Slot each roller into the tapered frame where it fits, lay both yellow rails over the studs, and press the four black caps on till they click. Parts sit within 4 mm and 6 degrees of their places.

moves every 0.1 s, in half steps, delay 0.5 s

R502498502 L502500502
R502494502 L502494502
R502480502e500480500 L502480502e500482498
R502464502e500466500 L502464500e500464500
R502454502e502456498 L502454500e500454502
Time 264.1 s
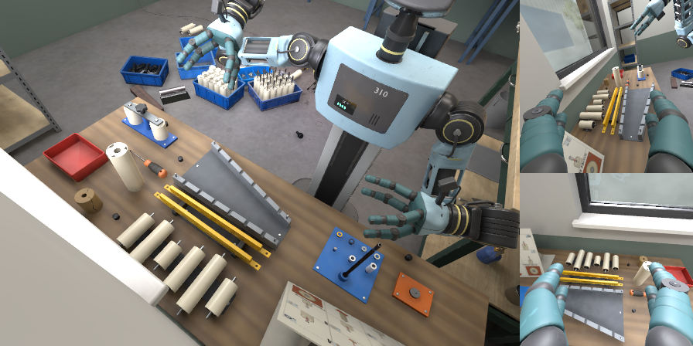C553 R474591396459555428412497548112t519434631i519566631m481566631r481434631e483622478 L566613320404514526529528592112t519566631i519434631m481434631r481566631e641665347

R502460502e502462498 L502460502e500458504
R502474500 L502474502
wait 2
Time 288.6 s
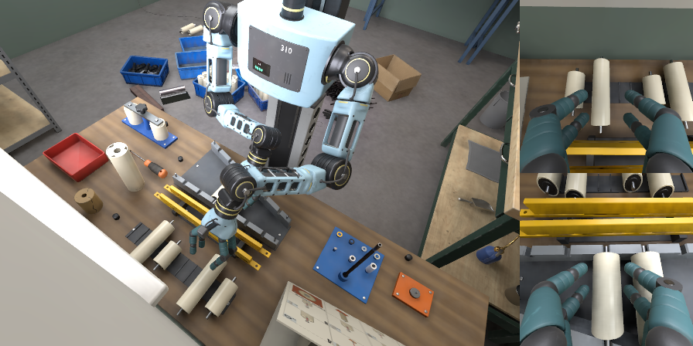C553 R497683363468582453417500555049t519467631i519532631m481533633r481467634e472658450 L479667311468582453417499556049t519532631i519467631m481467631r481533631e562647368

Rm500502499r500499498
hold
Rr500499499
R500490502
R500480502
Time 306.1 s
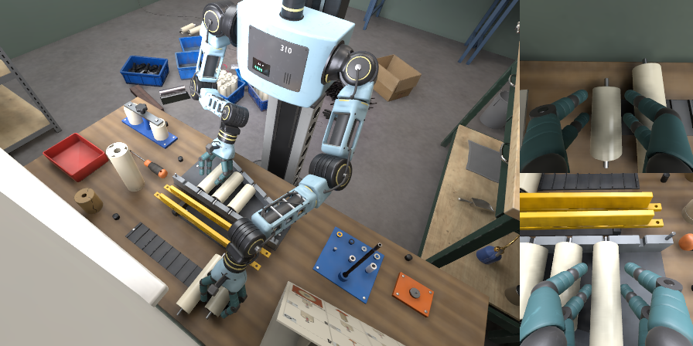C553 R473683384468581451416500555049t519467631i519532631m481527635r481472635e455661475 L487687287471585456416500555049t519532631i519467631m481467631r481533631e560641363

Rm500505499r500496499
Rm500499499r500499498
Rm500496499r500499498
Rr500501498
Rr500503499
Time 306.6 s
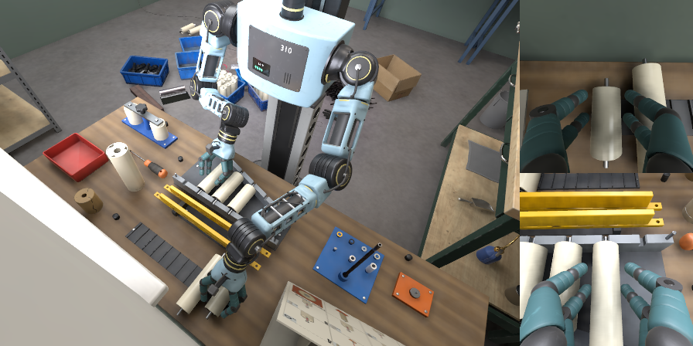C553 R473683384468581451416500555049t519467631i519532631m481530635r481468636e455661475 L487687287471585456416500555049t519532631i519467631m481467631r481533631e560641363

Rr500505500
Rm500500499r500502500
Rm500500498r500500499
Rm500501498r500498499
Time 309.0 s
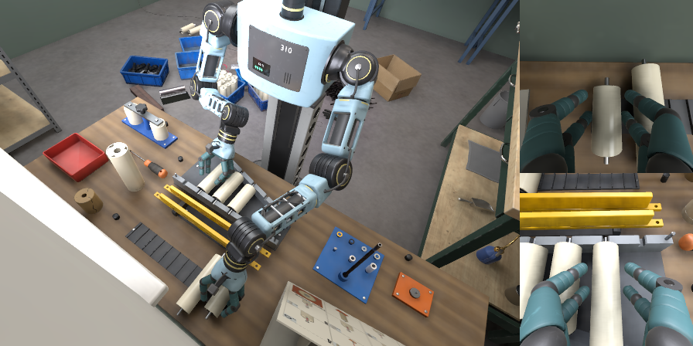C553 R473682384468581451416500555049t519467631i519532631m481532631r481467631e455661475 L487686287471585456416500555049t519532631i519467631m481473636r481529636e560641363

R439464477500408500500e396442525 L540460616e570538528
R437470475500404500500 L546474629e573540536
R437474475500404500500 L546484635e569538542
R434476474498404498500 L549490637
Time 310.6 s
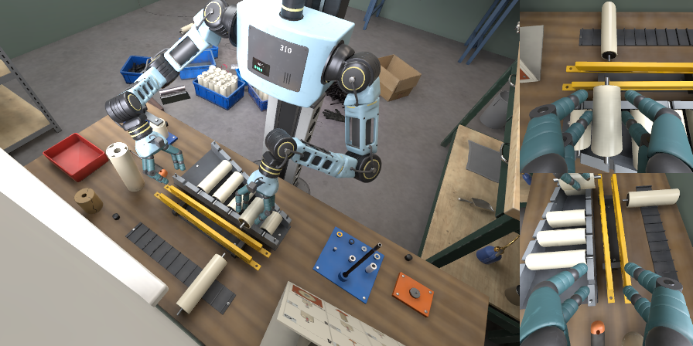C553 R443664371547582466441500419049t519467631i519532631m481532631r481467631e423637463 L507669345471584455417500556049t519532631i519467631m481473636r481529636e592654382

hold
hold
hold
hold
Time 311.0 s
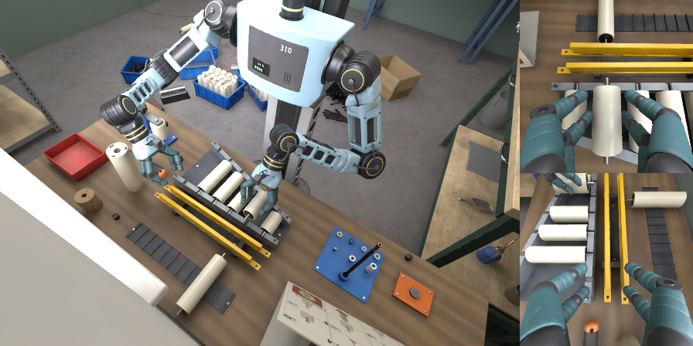C553 R442665370548582469446500416049t519467631i519532631m481532631r481467631e423637462 L509673352471585456417500556049t519532631i519467631m481473636r481529636e595655385

L502498500
R502500500 L504498500
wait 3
R502498502
hold
hold
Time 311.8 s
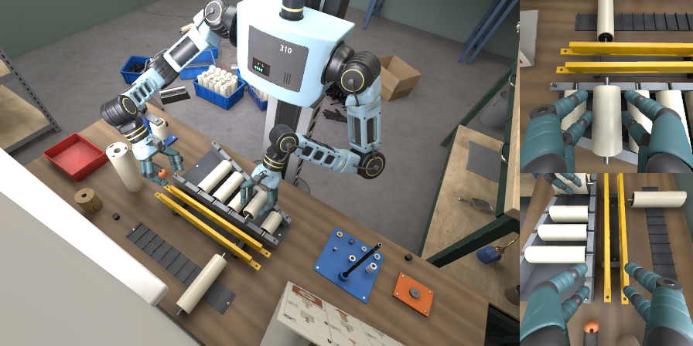C553 R442665370548582468446500416049t519467631i519532631m481532631r481467631e423637462 L509673352471585456417500556049t519532631i519467631m481473636r481529636e595655385

L500504504
L501510508
L501522508
L503530506
L502534502
L500532498
L500528498
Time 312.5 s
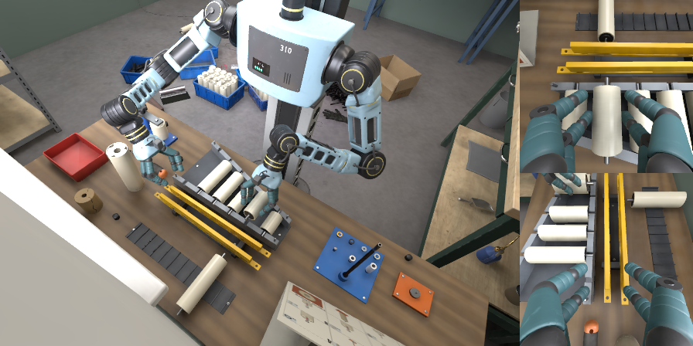C553 R442665370548582468446500416049t519467631i519532631m481532631r481467631e423637462 L509673352471585456417500556049t519532631i519467631m481473636r481529636e596655385

L498526498
L500520500
L500516500
L502510502
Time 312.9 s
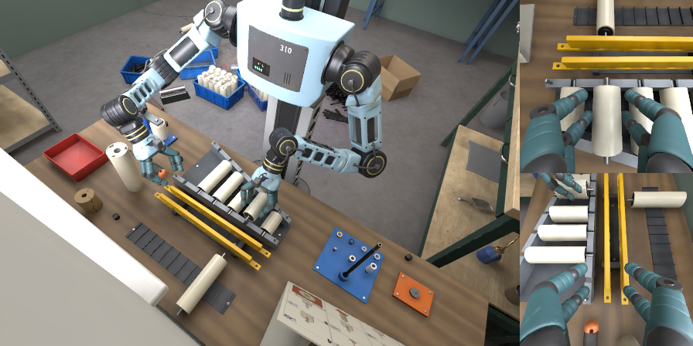C553 R442665370548582468446500416049t519467631i519532631m481532631r481467631e423637462 L509677352471585456417500556049t519532631i519467631m481473636r481529636e597655387

hold
hold
hold
Lm500494500r500503500
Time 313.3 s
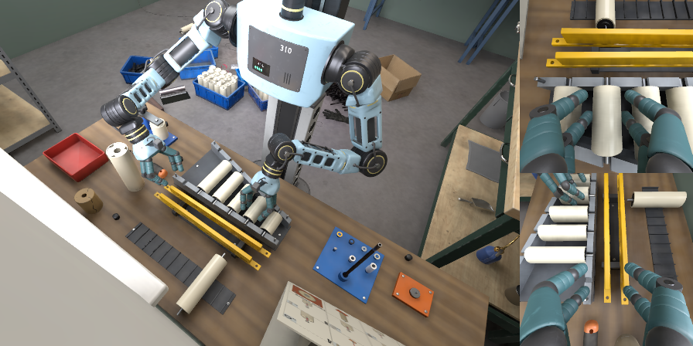C553 R442665370548582468446500416049t519467631i519532631m481532631r481467631e423637462 L509682352471585456417500556049t519532631i519467631m481473636r481529636e598655388

Lm500492499r500505499
Lm500490499r500506499
L500500500m500495499r500503499
L500500500500498500500m500499498r500500499
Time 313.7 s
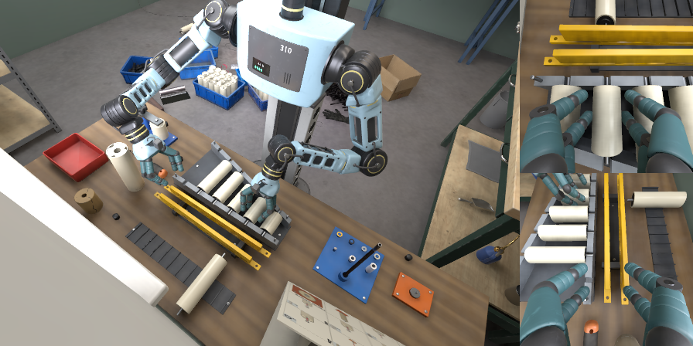C553 R442665370548582468446500416049t519467631i519532631m481532631r481467631e423637462 L509683352471585456417500556049t519532631i519467631m481473636r481529636e598655388

Lm500502498r500497499
Lm500504499
hold
Lm500500499r500500499
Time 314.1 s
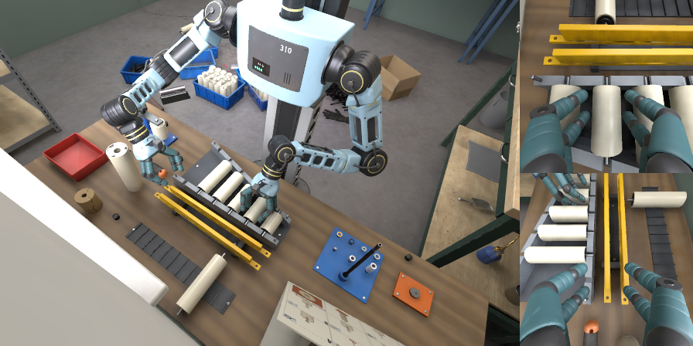C553 R442665370548582468446500416049t519467631i519532631m481532631r481467631e423637462 L509683352471585456417500556049t519532631i519467631m481467635r481533635e598655388

Lr500501498
Lm500498499
Lm500498499r500501498
hold
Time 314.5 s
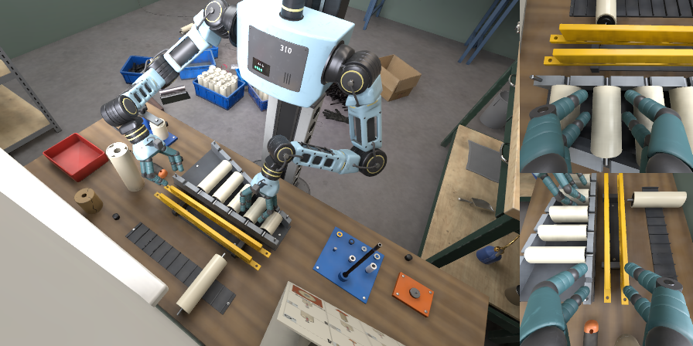C553 R442665370548582468446500416049t519467631i519532631m481532631r481467631e423637462 L509683352471585456416500555049t519532631i519467631m481469633r481531634e598656388

Lm500499499r500501499
R500498500t500506500i500494500m500493500r500506500 L502498502
R493498489t500503499i500495499m500495499r500504499 L502490502
R483496474t500513497i500481495m500481495r500519495 L502480502
R468492449t500505500i500495500m500494500r500505500 L500460502e490496483
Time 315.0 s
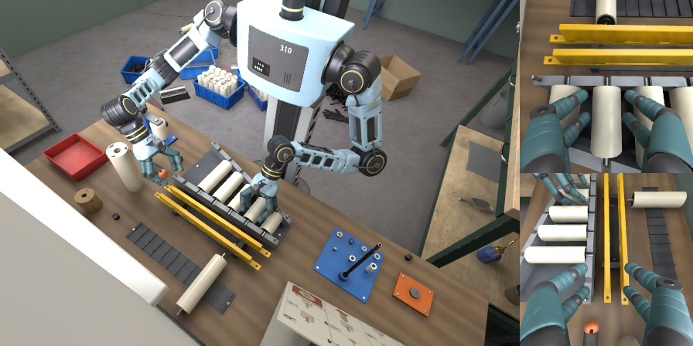C553 R442665370548582468446500416049t519467631i519532631m481532631r481467631e423637462 L509683352471585456416500555049t519532631i519467631m481468632r481532632e598656388

R456492433t500504501i500497501m500496501r500503501 L498442498
R460496438t500500501i500499501m500499501r500501501 L487430479
R470504455t500513496i500481493m500481493r500519494 L473430457
Rt500501500i500499500m500499500r500500501 L451444425
Rt500499501i500504501m500505501r500497501 L434462401e414488442
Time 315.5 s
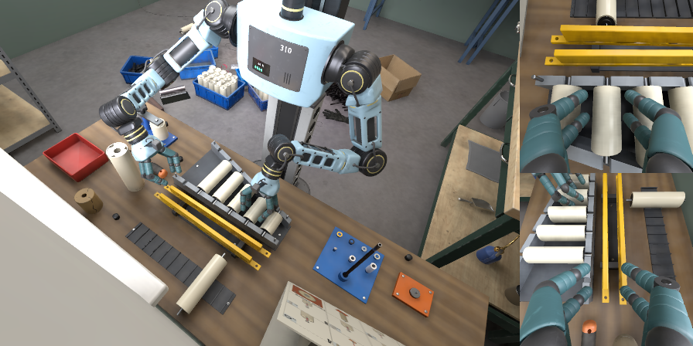C553 R441665369548582468446500416036t519473630i519525630m481525630r481474630e423637460 L509682352471585456416500555049t519532631i519467631m481468631r481533631e598656388

R498500498m500510503 L424480384e412480440
Rr500496501 L421492377e413474444
L419500375e413470448
Ri500501501 L418506373
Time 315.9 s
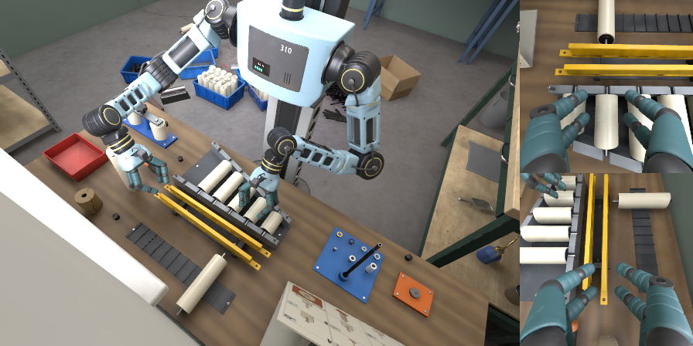C553 R435664359549582469446500416022t519480630i519517630m481517630r481482630e425632450 L507673349471585456416500555049t519532631i519467631m481468631r481533631e593655384

L418510373
L420516375498500504500
L423524380
L431532391
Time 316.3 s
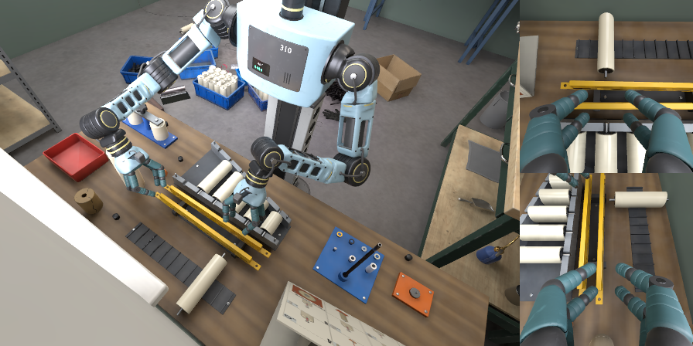C553 R434665358548582469446500416025t519479631i519520630m481520631r481480631e425632449 L496669332472585456416500555049t519532631i519467631m481467631r481533631e579653375

L450532421
L472530453
L489520479
hold
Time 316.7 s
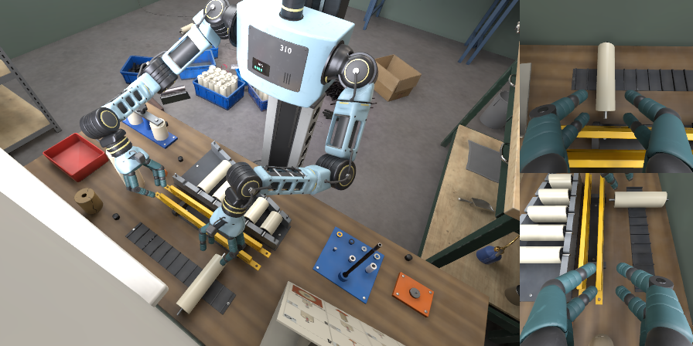C553 R434665358548582468446499416027t519479631i519521631m481521631r481479631e425632449 L483670312472586457416500555049t519532631i519467631m481467631r481533631e564647368

hold
L502502500
hold
hold
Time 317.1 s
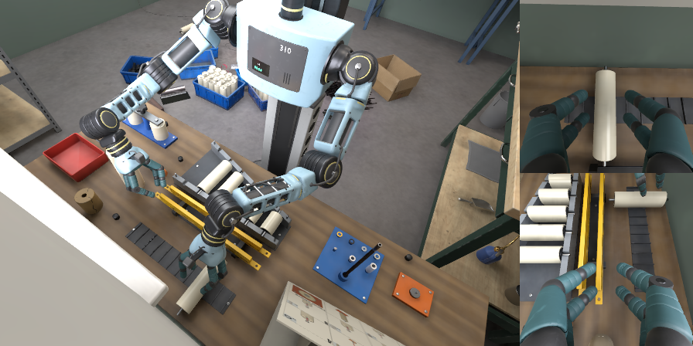C553 R434665358548582468446500416027t519479631i519521631m481521631r481479631e425632449 L473675298471585457416499555049t519532631i519467631m481467631r481533631e552640364

L502510502498502500500
L502522502
L504538502
L502546502
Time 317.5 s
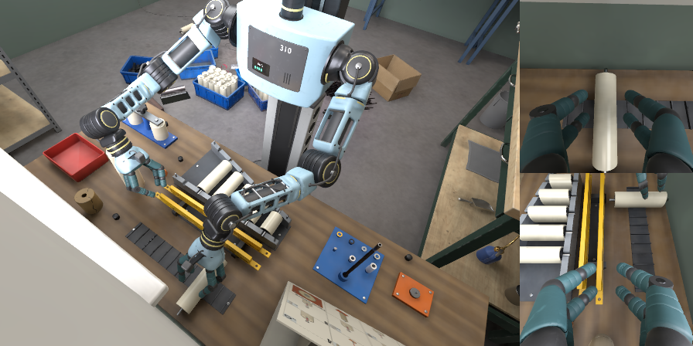C553 R434665358548582468446500416027t519479631i519521631m481521631r481479631e425632449 L473677296470585456416499555049t519532631i519467631m481467631r481533631e552639364

L502544502500500498500
L502538502
hold
hold
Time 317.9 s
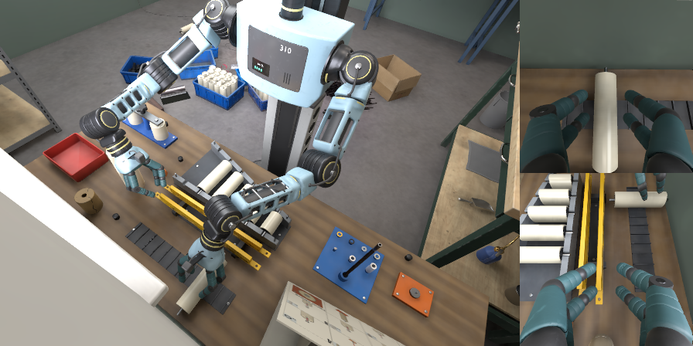C553 R434665358548582468446500416027t519479631i519521631m481521631r481479631e425632449 L473678296470585456417500555049t519532631i519467631m481467631r481533631e552640365

hold
L502500502
L502500502
hold
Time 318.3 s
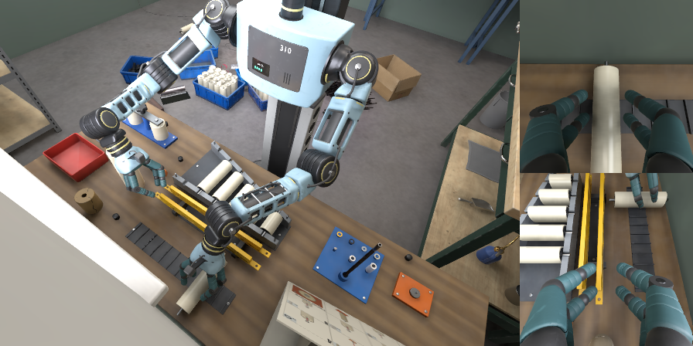C553 R434665358548582468446500416027t519479631i519521631m481521631r481479631e425632449 L473685296471585456417500555049t519532631i519467631m481467631r481533631e551641366

Lm500509500r500493500
Lm500508502r500492502
Lm500508502r500492502
Lm500507502r500492502
Lm500509501r500491501
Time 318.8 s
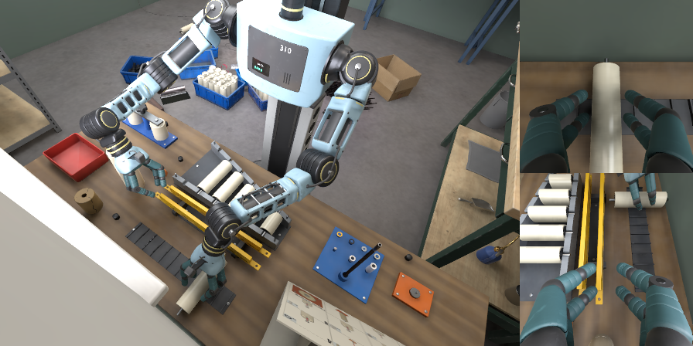C553 R434665358548582468446500416027t519479631i519521631m481521631r481479631e425632449 L473687296471585456417500556049t519532631i519467631m481467631r481533631e551641366

Lm500511500r500489500
hold
hold
hold
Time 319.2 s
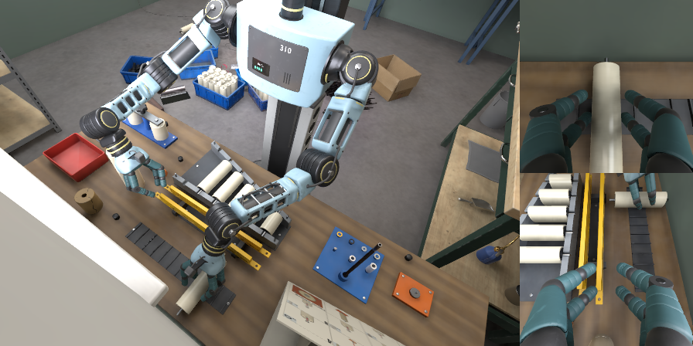C553 R434665358548582468446500416027t519479631i519521631m481521631r481479631e425632449 L473687296471585456417500556049t519532631i519467631m481472633r481528633e551641366

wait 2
Le493502507
Le488508514
L502498502
L502490502
L502476502
L502456500
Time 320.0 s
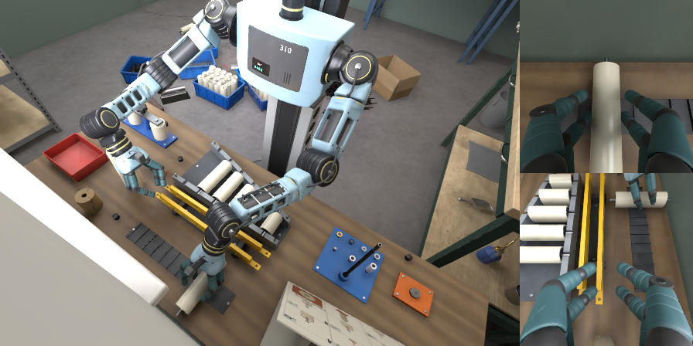C553 R434665358548582468446500416027t519479631i519521631m481521631r481479631e425632449 L473686296471585456417500556049t519532631i519467631m481472635r481528635e551641366

L505434507
L509418521
L514414547
L520420580
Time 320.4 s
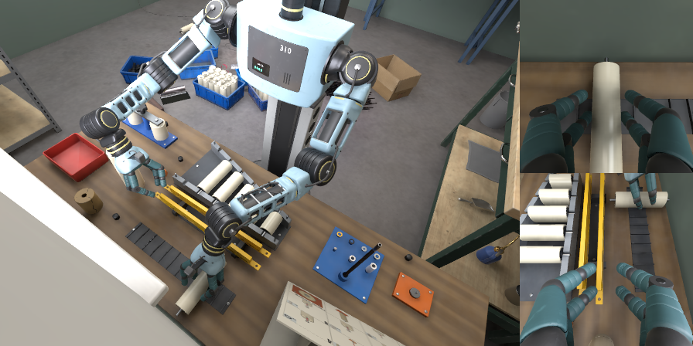C553 R434665358548582468446500416027t519479631i519521631m481521631r481479631e425632449 L473686296471585456417500556049t519532631i519467631m481472635r481528635e550642368

L523434608
L521446626500500500500
L516460637
L511468642
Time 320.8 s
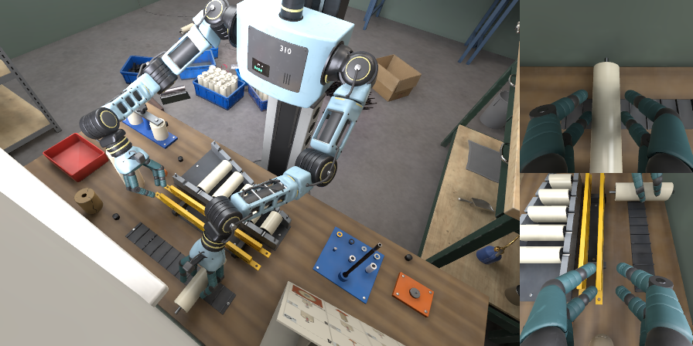C553 R434665358548582468446500416027t519479631i519521631m481521631r481479631e425632449 L473678297471585456417500556049t519532631i519467631m481472635r481528635e551642367

L505476642
L499482643
L493488644e493522545
L487492647e487518546
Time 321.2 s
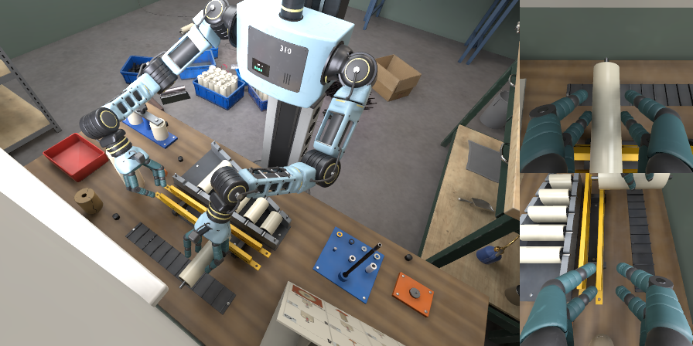C553 R434665358548582469446500416027t519479631i519521631m481521631r481479631e425632449 L476666311471584455417500556049t519532631i519467631m481472635r481528635e555647371

L483498645e481516547
L477502646e474516551
L473508642e470512554
L467512643e466510556
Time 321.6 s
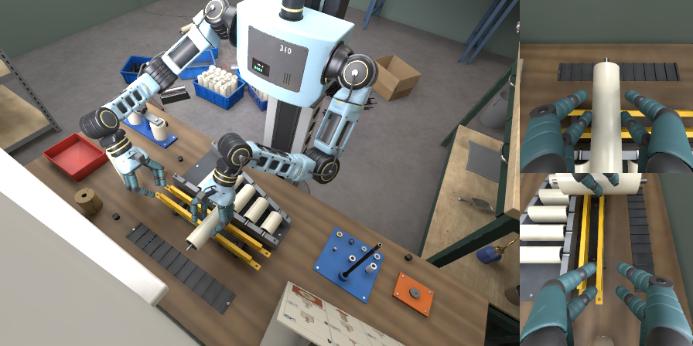C553 R434665358548582469446500416027t519479631i519521631m481521631r481479631e425632449 L477662333470584455417501556049t519532631i519467631m481472635r481528635e557653378

L462518639e463506557
L456522636e461498541
L453530627e458488517
L451540615e455478493
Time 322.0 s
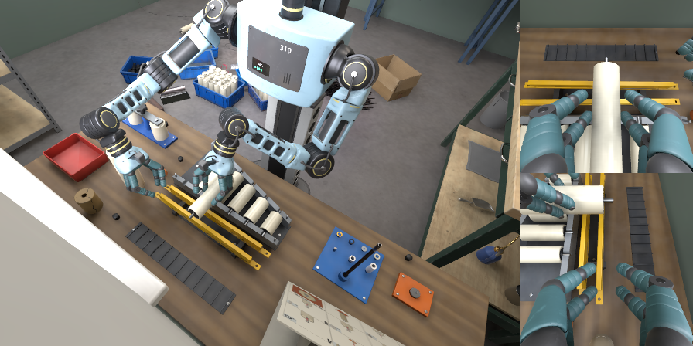C553 R434665358548582469446500416027t519479631i519521631m481521631r481479631e425632449 L474662356471584455417501555049t519532631i519467631m481472636r481528635e555656386

L460544589e464480488
L475540557e477486493
L487528530
hold
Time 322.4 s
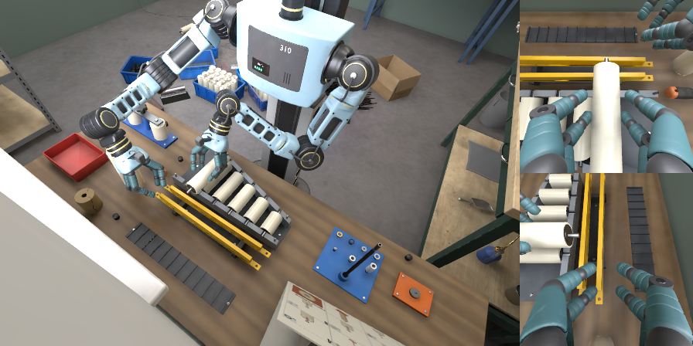C553 R434665358548582468446500416027t519479631i519521631m481521631r481479631e425632449 L468665378471584455417501555049t519532631i519467631m481472636r481528635e550658395

hold
hold
hold
L502498502
